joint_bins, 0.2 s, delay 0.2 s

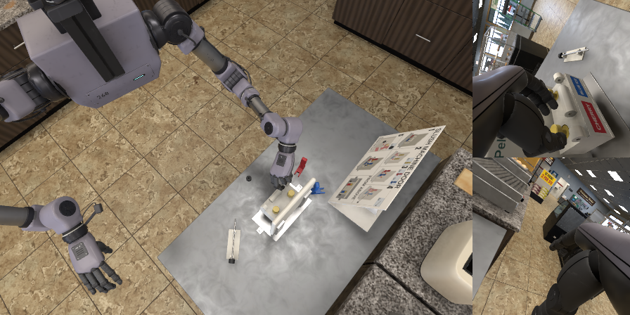R joints -56 132 125 -21 -52 148, 499 -300 1164, 34 0 -94, 94 0 34, 96, tips 15 -12 123, 26 105 124, 5 106 125, -16 106 122, -40 102 103. L joints 4 27 101 57 -65 -75, 520 333 1007, 43 8 -90, -35 93 -8, 35, tips 15 -21 124, 23 -71 125, 5 -71 125, -11 -41 62, -27 -39 55. Torso joints 640. Base. Camera 763 52 2010, -39 16 -91, 52 85 -7

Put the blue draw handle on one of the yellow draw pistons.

128 128 128 128 128 128 255 128 128 128 128 128 128 128 128 128 128 128 128 128 128 128 109 128 140 93 157 195 92 128 128 128 128 128 128 128 128 128 128 128 128 128 128 128 128 128 128 128
